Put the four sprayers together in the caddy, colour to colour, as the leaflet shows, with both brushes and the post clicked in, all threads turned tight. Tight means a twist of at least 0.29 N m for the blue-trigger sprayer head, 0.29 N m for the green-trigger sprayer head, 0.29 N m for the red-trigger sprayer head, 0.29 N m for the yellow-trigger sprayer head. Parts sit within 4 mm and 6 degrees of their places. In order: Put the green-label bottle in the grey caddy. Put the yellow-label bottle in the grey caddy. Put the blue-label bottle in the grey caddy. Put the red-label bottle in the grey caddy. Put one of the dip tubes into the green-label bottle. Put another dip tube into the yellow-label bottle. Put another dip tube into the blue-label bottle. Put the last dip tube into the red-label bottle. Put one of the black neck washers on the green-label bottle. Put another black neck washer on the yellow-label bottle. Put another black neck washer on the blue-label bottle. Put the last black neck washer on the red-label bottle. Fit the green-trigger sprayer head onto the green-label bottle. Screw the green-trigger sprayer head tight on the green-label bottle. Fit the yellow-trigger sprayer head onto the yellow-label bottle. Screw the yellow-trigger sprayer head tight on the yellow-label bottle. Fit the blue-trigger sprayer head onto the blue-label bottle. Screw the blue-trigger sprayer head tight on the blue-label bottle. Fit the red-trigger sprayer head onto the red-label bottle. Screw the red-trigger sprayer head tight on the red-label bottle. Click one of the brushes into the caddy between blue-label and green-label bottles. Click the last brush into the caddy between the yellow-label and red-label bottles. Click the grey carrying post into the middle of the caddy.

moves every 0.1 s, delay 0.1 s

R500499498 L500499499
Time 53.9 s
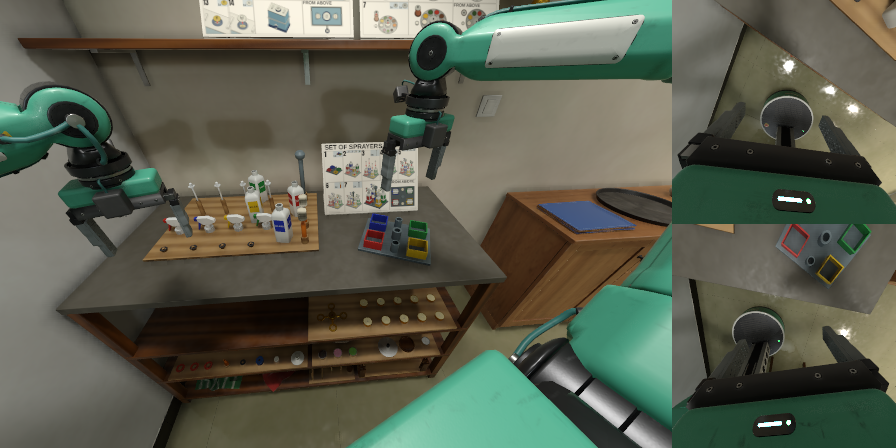C538 R539556357500600500590500543110e616498305 L414572329501600500590499543110e360530254 E474537

R500496498 L500497499
R500490499e498490502 L500490498e500492501
R500481499e498481502 L500481498e500483501
R500475498e498475502 L500474498e500477501
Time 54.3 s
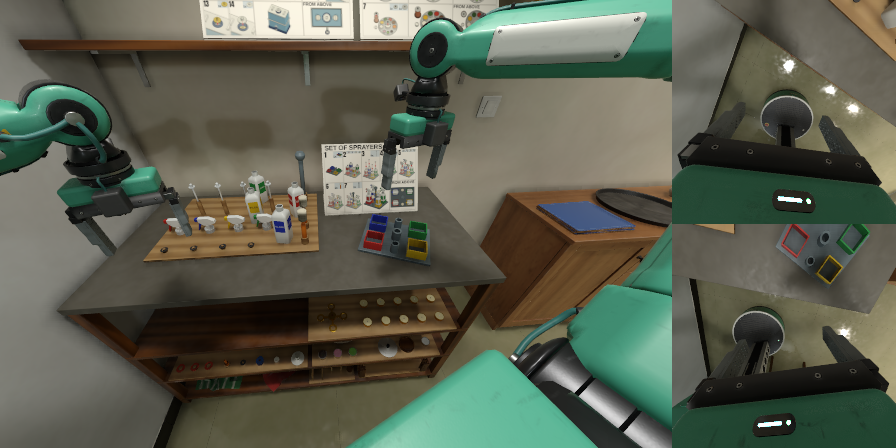C538 R539555357500600500590500543110e616499304 L414571328501600500590499543110e360531254 E474537

R500472498e497475501 L500472498e501476501
R499473498e497476501 L500474499e501477501
R499476499e497478502 L499477499e501479501
R500480499e498479502 L499481499e500481501
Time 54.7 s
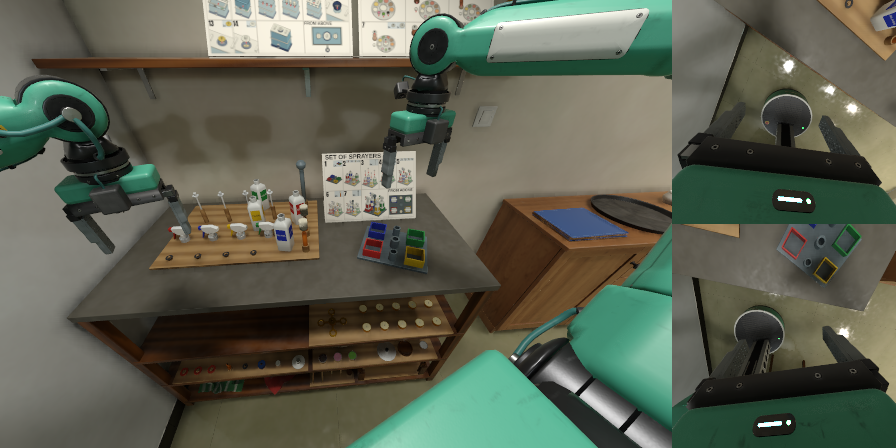C538 R539554357500600500590500543110e616498304 L414570329501600500590499543110e361530254 E474537

R500486499e499481503 L500486498e499484501
R500494498
hold
L499500499
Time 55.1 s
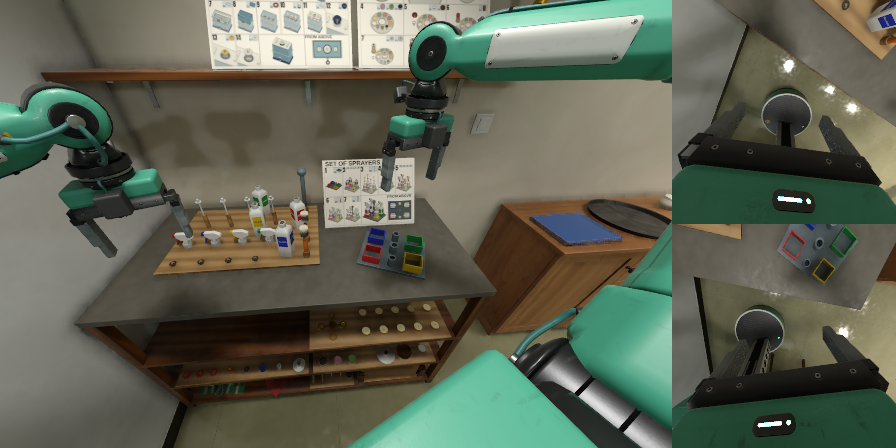C538 R539556357500600500590500543110e616497305 L415572328501600500590499543110e360530254 E474537

hold
hold
B501500498
B503501492
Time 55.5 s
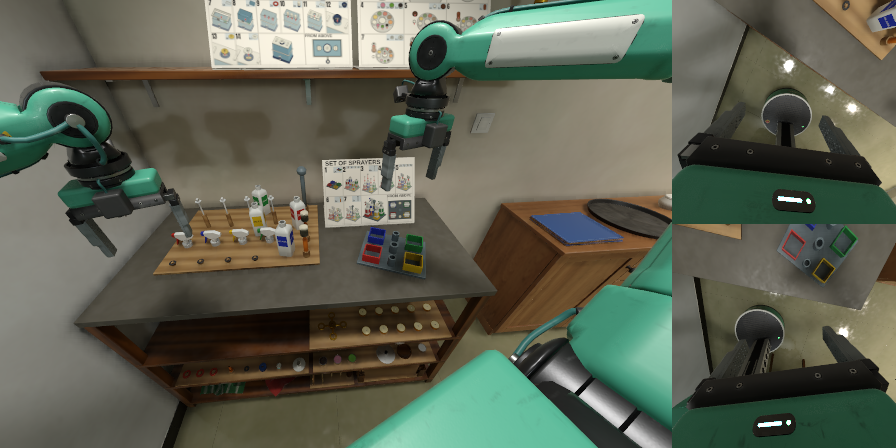C538 R539555357500600500590500543110e616497305 L414572329501600500590499543110e360530254 E474537

B507501482
B512502471
B517502460
B521502450
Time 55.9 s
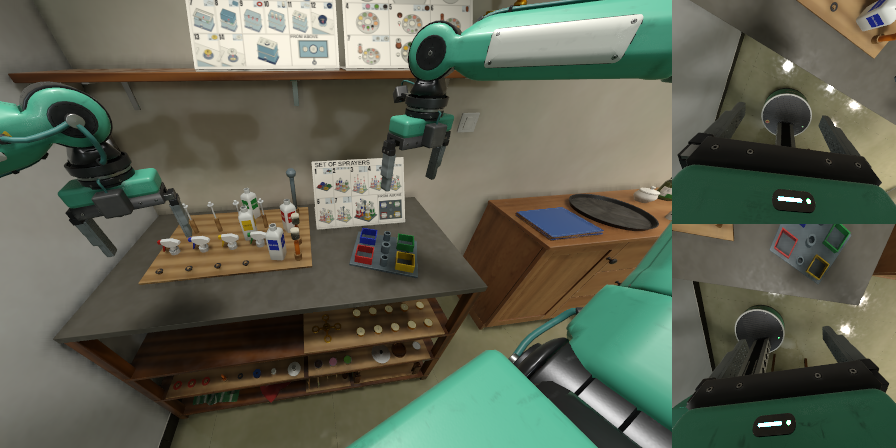C538 R539555357500600500590500543110e615497306 L414571329501600500590499543110e360530252 E474537

B524502441
B527503434
B530504426
B531503423
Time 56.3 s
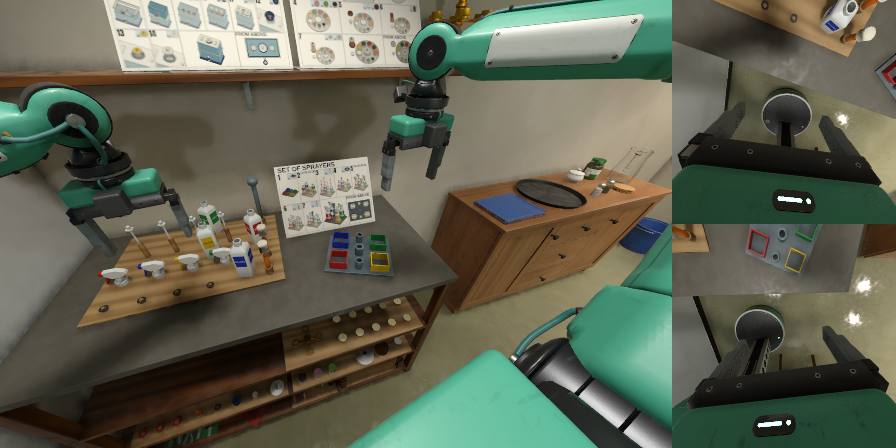C538 R539555357500600500590500543110e615497306 L414572329501600500590499543110e360530249 E474537

B533503420
B534503418
B535503416
B533503419
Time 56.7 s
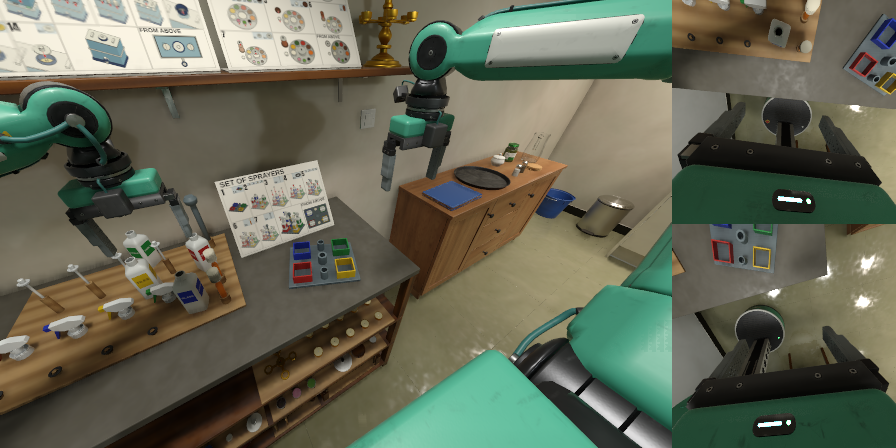C538 R539555357500600500590500543110e615498306 L414572329501600500590499543110e360530249 E474537

B532503421
B530503426
B528503431
B525503439
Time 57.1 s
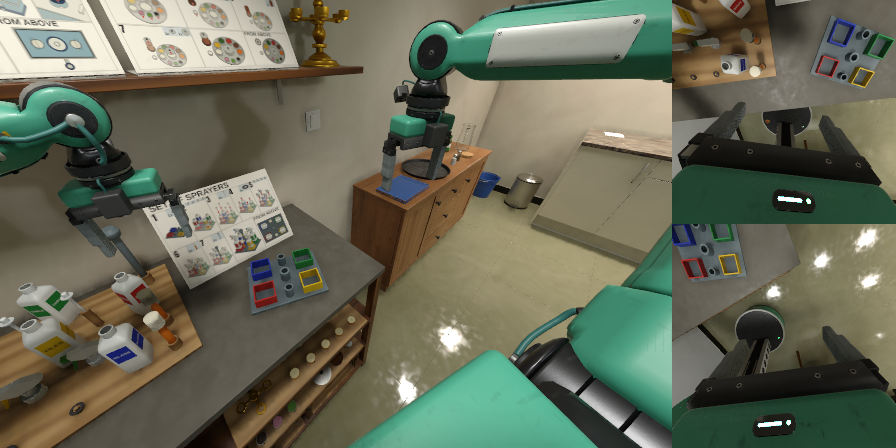C538 R539555356500600500590500543110e615498306 L414571328501600500590499543110e360530249 E474537

B520502450
B517502458
B513502468
B509502479
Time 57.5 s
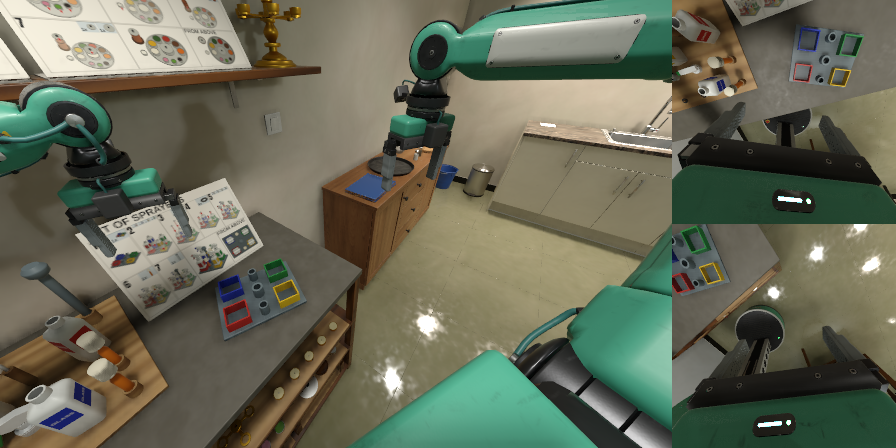C538 R539556356500600500590501543110e616498305 L414571328501600500590500543110e360530251 E474537

B504501491
hold
hold
hold
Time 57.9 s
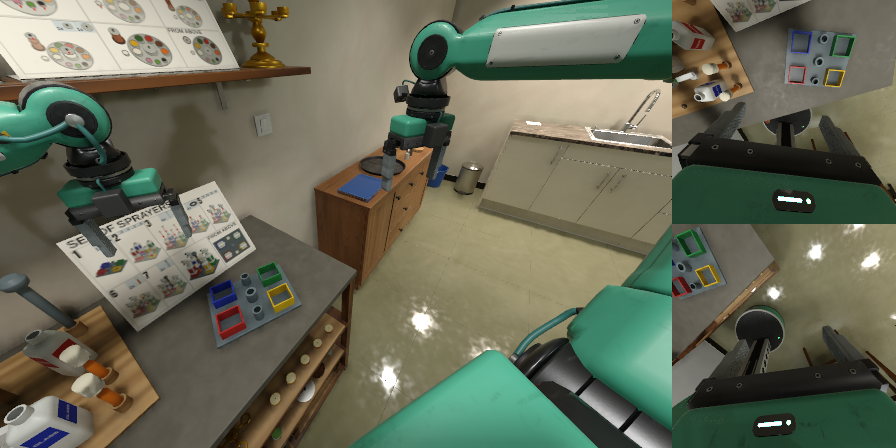C538 R539555356500600500590500543110e617498304 L414571328501600500590499543110e360530254 E474537

hold
L500500500
hold
hold
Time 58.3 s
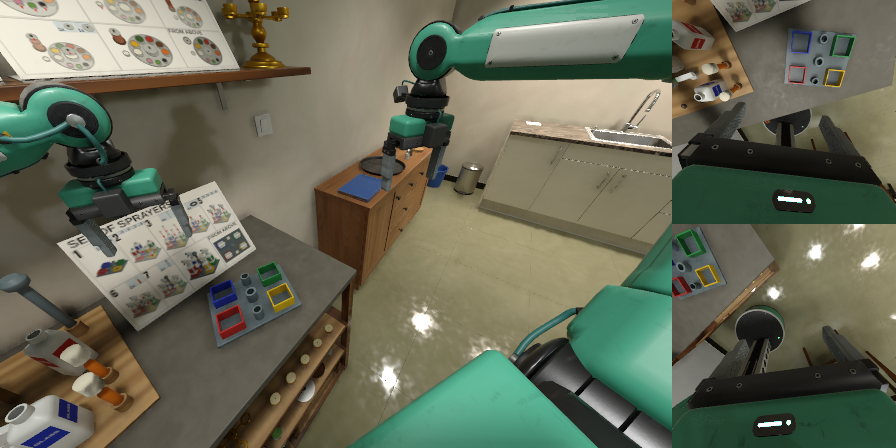C538 R539556357500600500590500543110e616497304 L414572329501600500590499543110e360530254 E474537

hold
E506501
E527504
E559509
E593515
E622519
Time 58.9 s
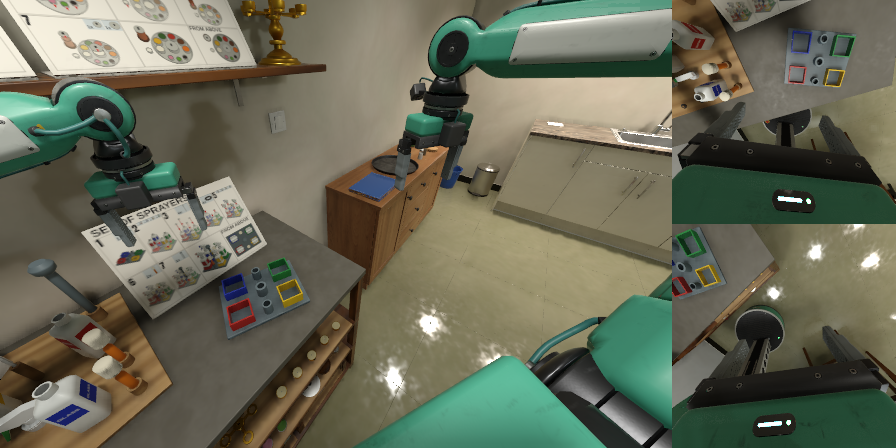C538 R550555353500600500594500535110e623497294 L424571336501600500594499535110e363529266 E479538

E637522
E638522
E624520
E597515
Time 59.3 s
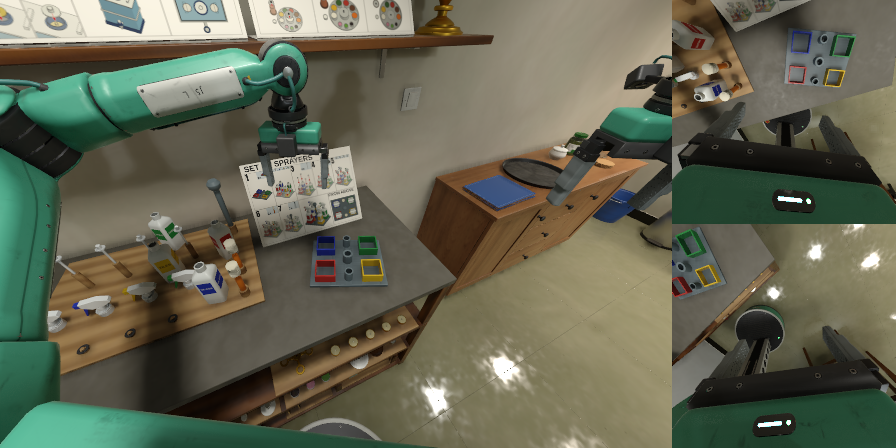C543 R606553311500600500599500483110e639495224 L488569360501600500599499483110e401528331 E509543

E560509
hold
hold
hold
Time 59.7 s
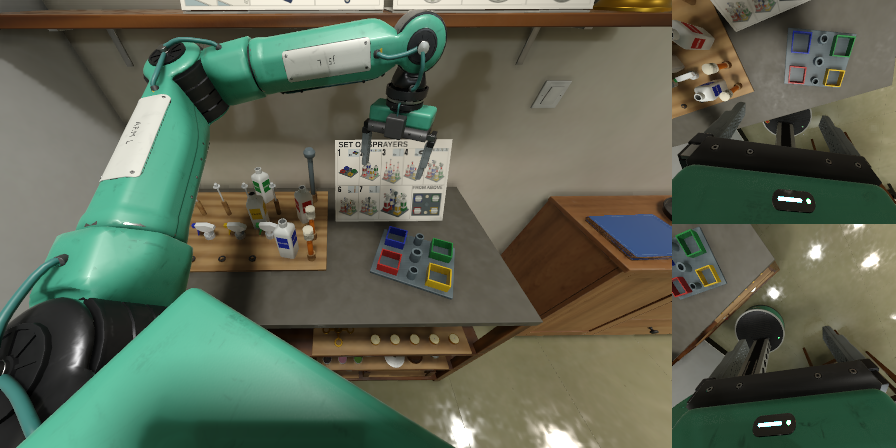C546 R627552272500600500588500452110e630494179 L532568357500600500588499452110e440527358 E528546

hold
hold
hold
L486504506500495500500
L472508513501490500494
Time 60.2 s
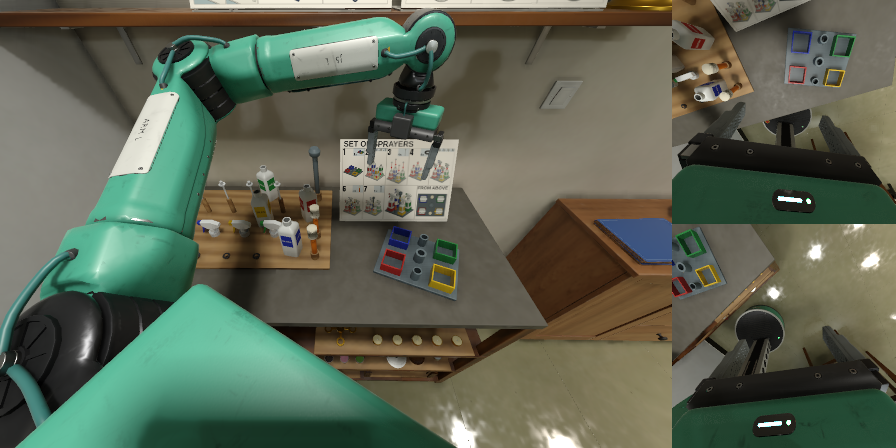C546 R627552271500600500587500451110e629494178 L533568357500600500587499451110e441527359 E529546

L459512520500487500500
L453513523500485500491
L451514526500483500500e458511494
L452515527500483500496e459511492
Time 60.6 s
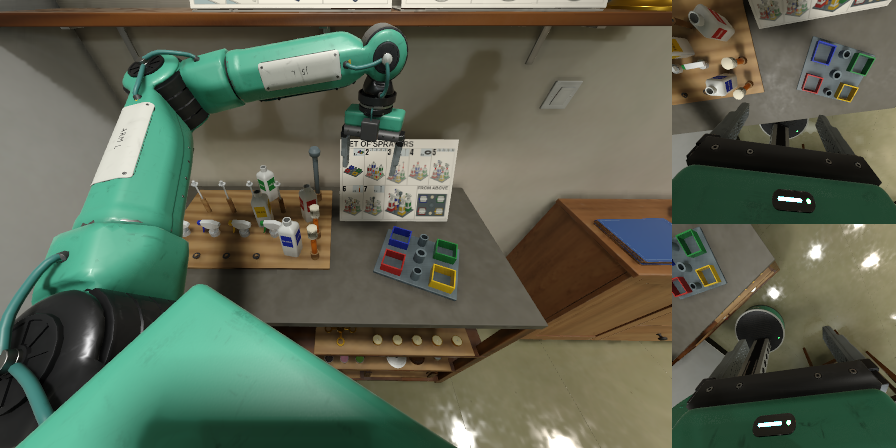C546 R627552271500600500587500451110e629494178 L517574366500600500595500469100e427531358 E529546

L454514527500483500500e462512491
L454515528500483501496e464514490
L455514528500483501500e468514490
L455515529500483500497e470513489
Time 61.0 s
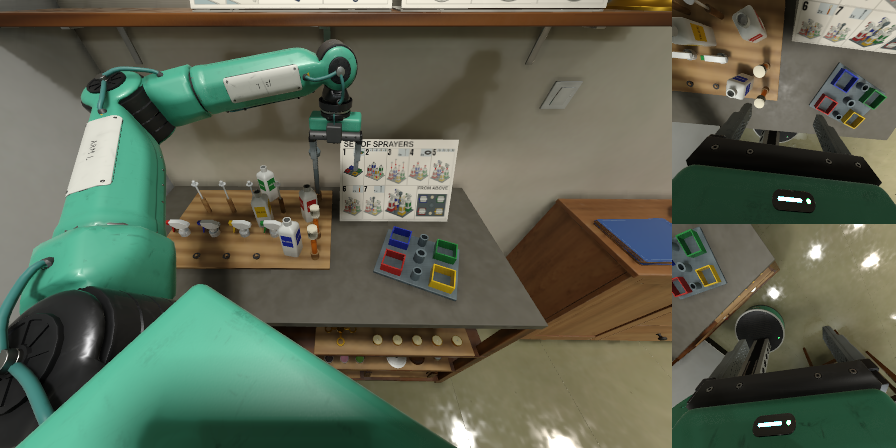C546 R628552271500600500587500451110e629494178 L498580378500600500600500494092e410536355 E529546

L456514531501483500500
L456514531501483500496
L458514531500483500500
L458514533500483500496
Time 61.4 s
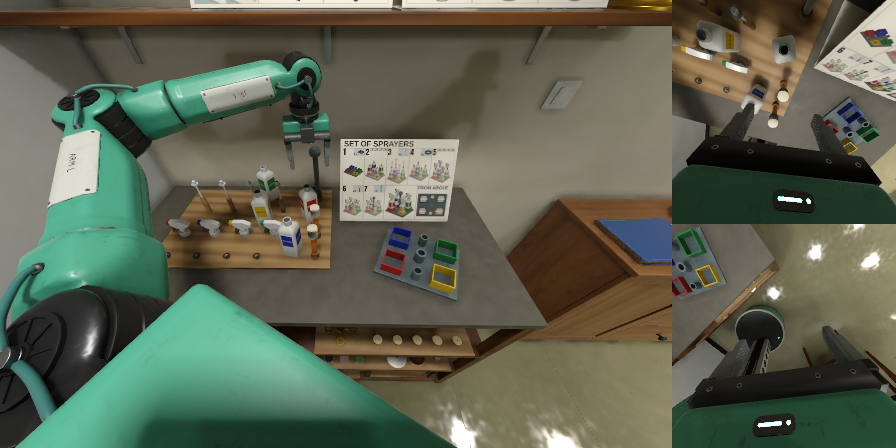C546 R628552271500600500587500451110e629494178 L480587391500600500598500518085e399541350 E529546

L459514534500483500500
L460514534501484500500e491505495
L460515535501483501500e493504496
L462514534501483501500e498503499
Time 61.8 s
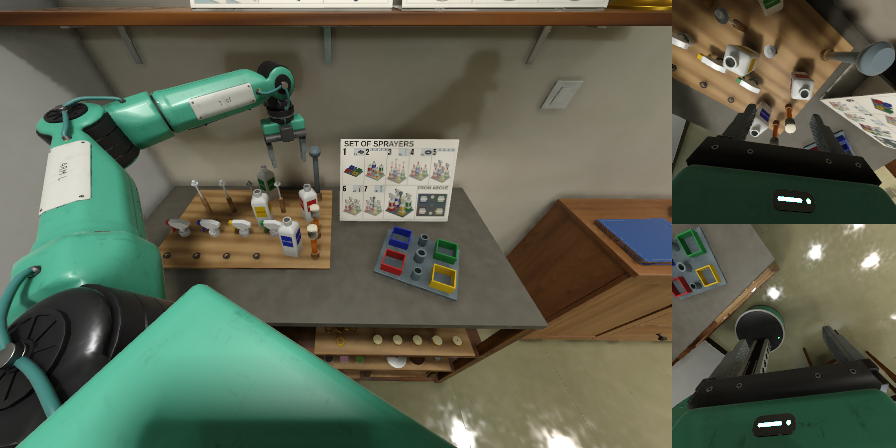C546 R628552271500600500587500451110e629494178 L462593406500600500591500542081e392545346 E529546

L462514536500483500500
L462514537500483500500
L464514537501483500500
L466514537501484500500
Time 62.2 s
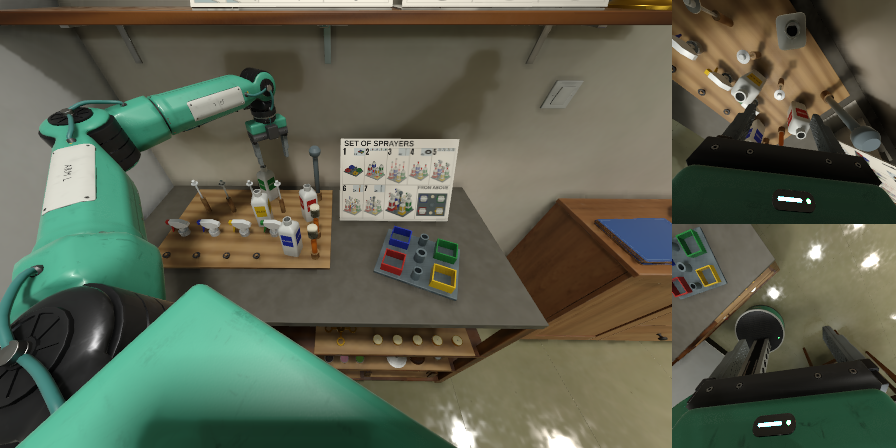C546 R628552271500600500587500451110e629494178 L447599421500600499578500563081e391547346 E529546

L469513536501485500500
L472512533501486500500
L477515528501488500500
L483518521501491501500
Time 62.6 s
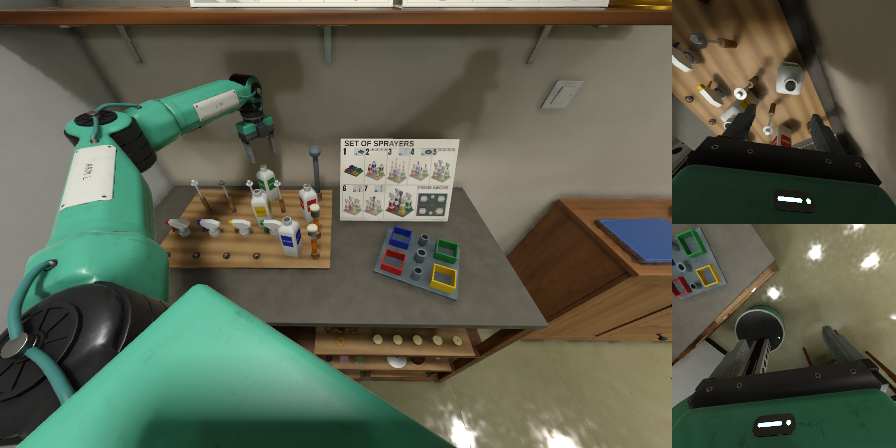C546 R628552271500600500587500451110e629494177 L433605436501600500562500578081e397549350 E529546

L491516512501495501500
L498512504
L501506499
L501502498
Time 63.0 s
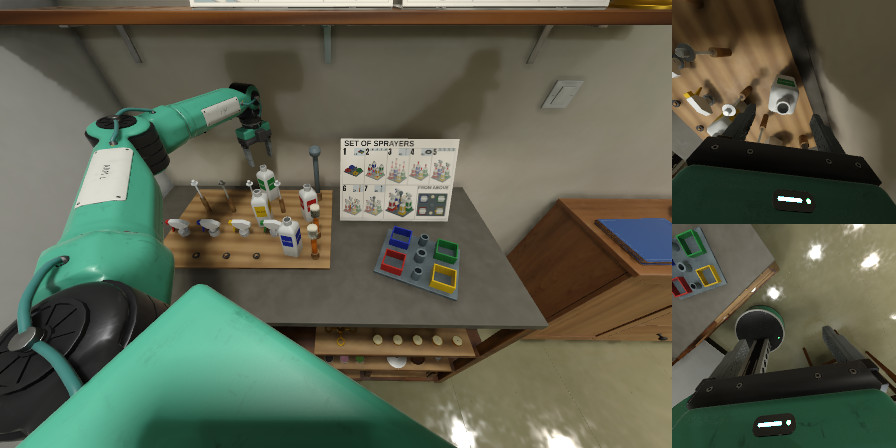C546 R628552271500600500587500451110e629494177 L430612441500600500557500582081e401552352 E529546

hold
hold
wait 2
L501498498
L501497497
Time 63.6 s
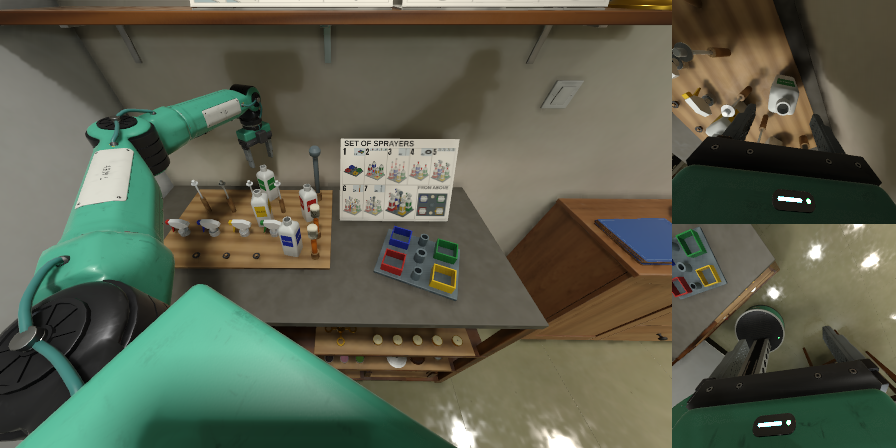C546 R628552271500600500587500451110e629494177 L430613441500600500557500582081e401552352 E529546

hold
hold
hold
L499512499
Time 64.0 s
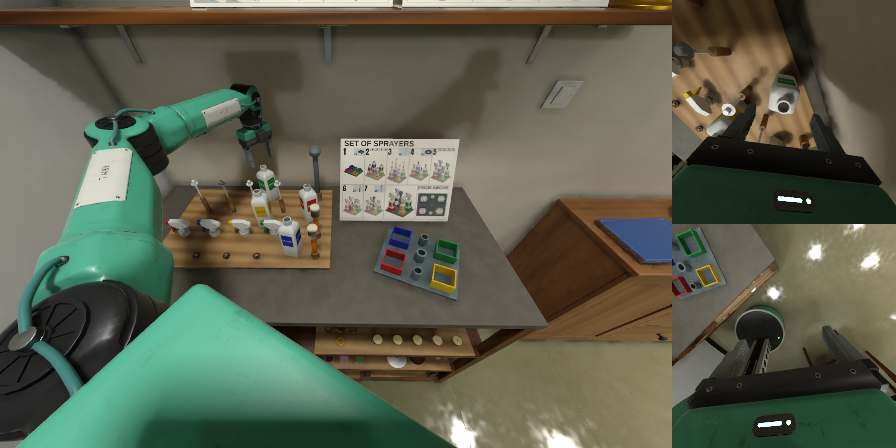C546 R628552271500600500587500451110e629494178 L430612441500600500557500582081e400552352 E529546

L499525498500501500500e504506503
L499534498
L500535498500501500500
L500531498500501500500
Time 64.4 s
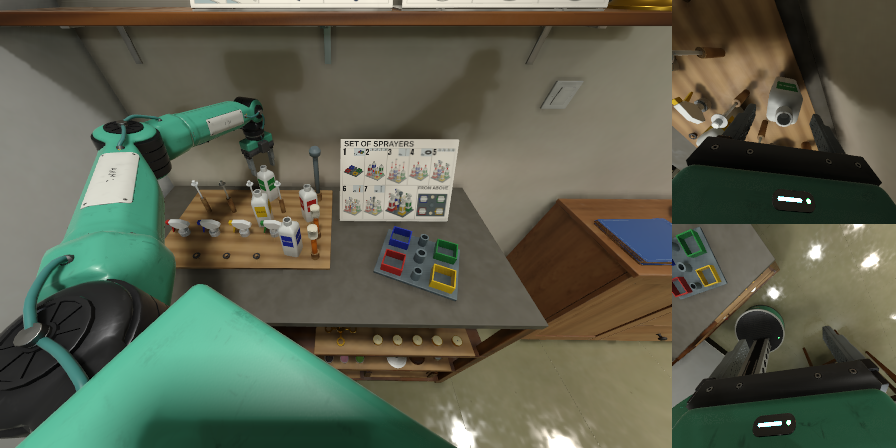C546 R628552271500600500587500451110e629494178 L430623440500600500558500581081e401555352 E529546

L500522499
L500510499
hold
hold
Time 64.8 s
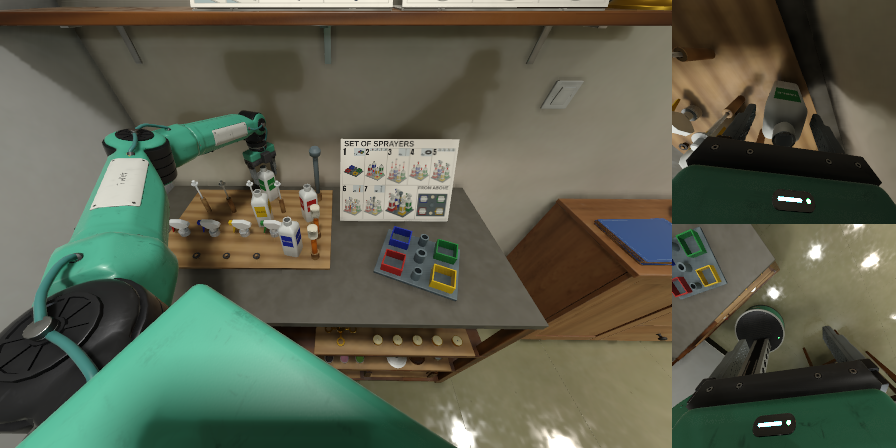C546 R628552271500600500587500451110e629494177 L430631440500600500559500581081e402559353 E529546

L500499498500500500460
L500499498500500500460
L500499499500500500460
L500498499500500500490
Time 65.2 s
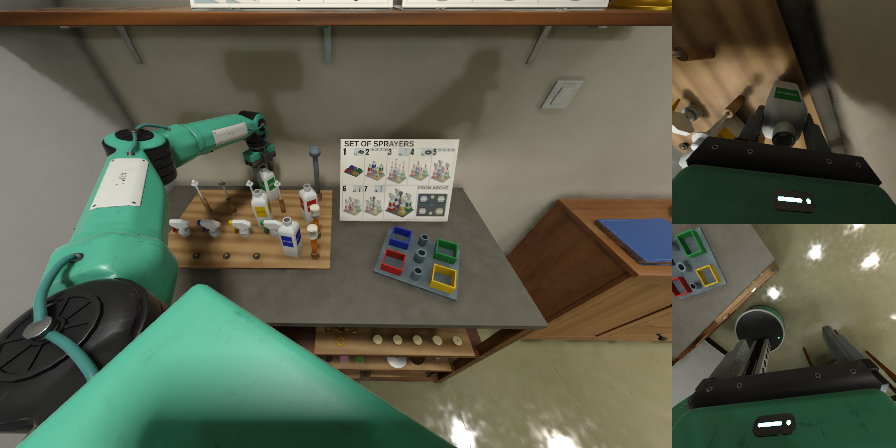C546 R628552271500600500587500451110e629494177 L430631440500600500559500581053e402559353 E529546

L500498499500500500490
L500498498500500500490
hold
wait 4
L500489499
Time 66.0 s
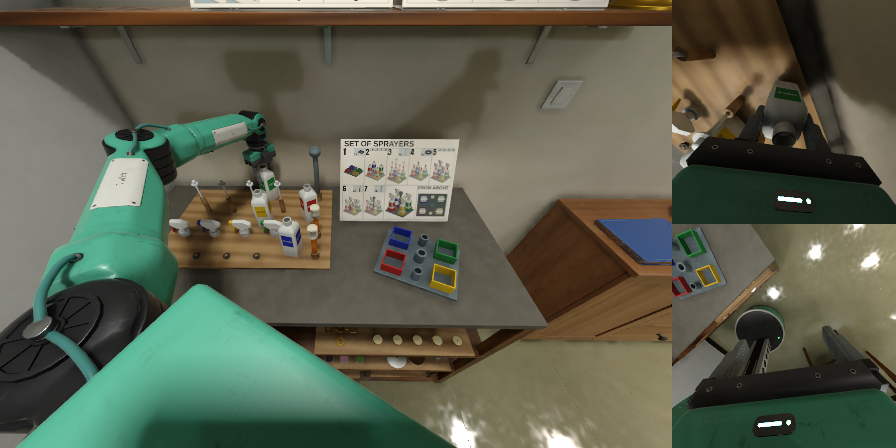C546 R628552271500600500587500451110e629494177 L429631440500600500559500581053e402559353 E529546

L501477498
L505461495
L510450491
L513444489500499500500
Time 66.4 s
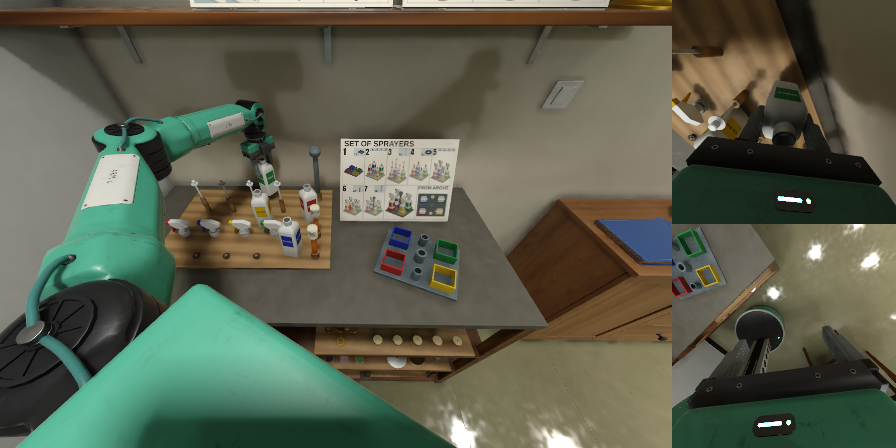C546 R628552271500600500587500451110e629494177 L431620439500600500559500581053e401556352 E529546

L515445487500499500500
L517446487
L520448486e503480499
L527456481500499500500
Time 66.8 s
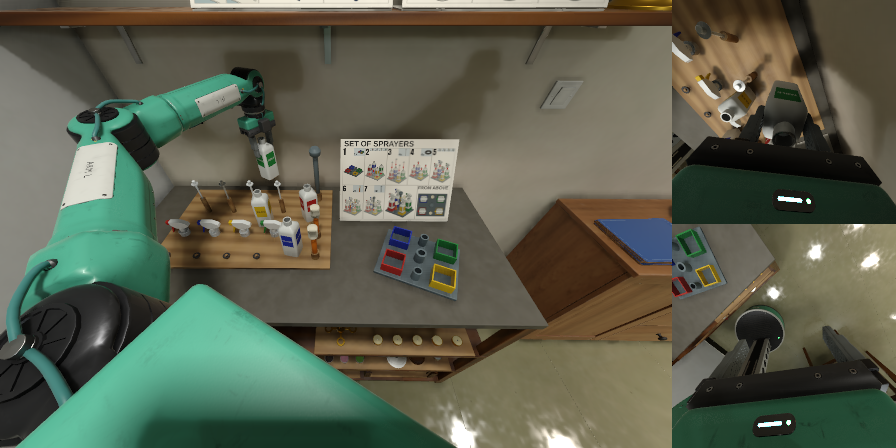C546 R628552271500600500587500451110e629494178 L437598435500600500558500581053e398548351 E529546

L535466475500498500500
L543480470500498500500
L547491469499498500500
L549498468499498500500
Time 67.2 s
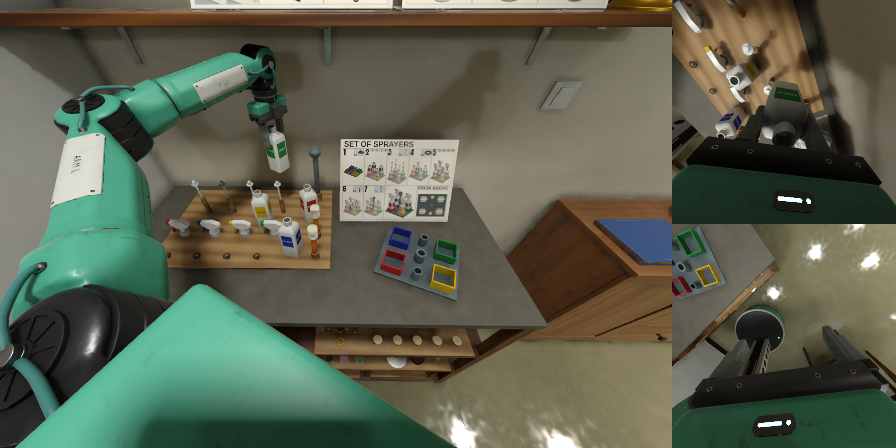C546 R628552271500600500587500451110e629494178 L453587425500600501556500583053e398543350 E529546

L548500469500498500500e512496506
L549500470500498500500e516493507
L549499470
L550500471500498499500
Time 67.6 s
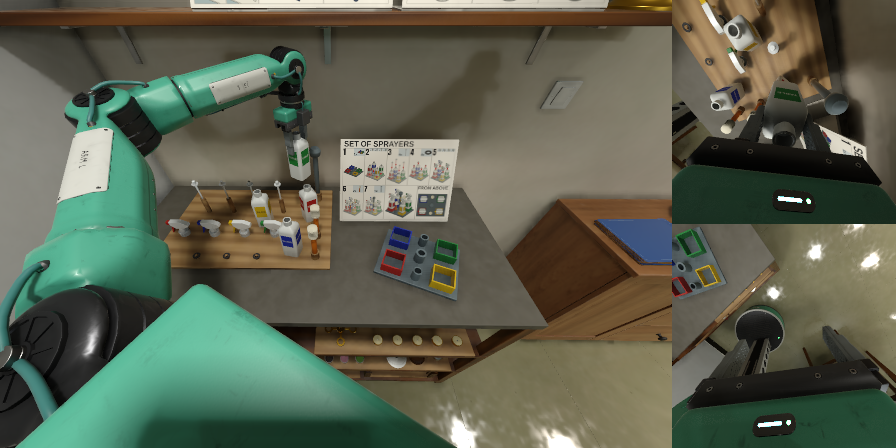C546 R628552271500600500587500451110e629494178 L473587413499600500554500584053e402541352 E529546

L550502471500498499500
L550503472500498500500
L550505472500498500500e531495511
L550508473500498500500e534495511
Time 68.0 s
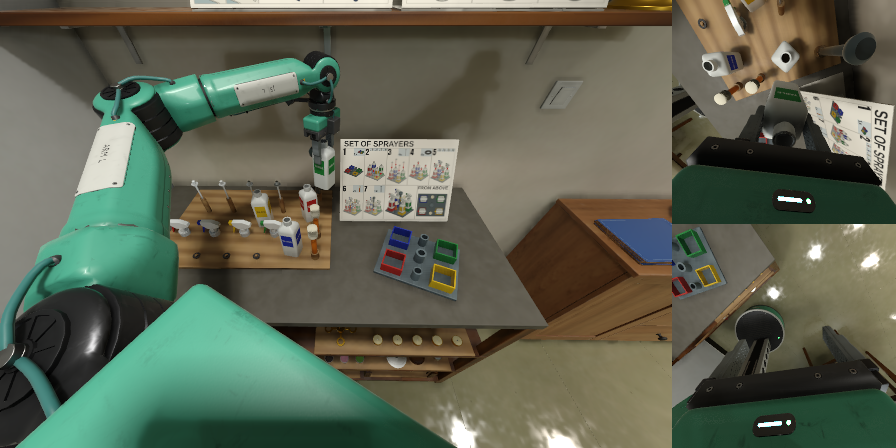C546 R628552271500600500587500451110e629494178 L494588401500600500551500586053e411540356 E529546

L550509474500498500500e535497510
L550510475500498499500e538500510
L550510476500498499500e540501509
L550510476e543501508
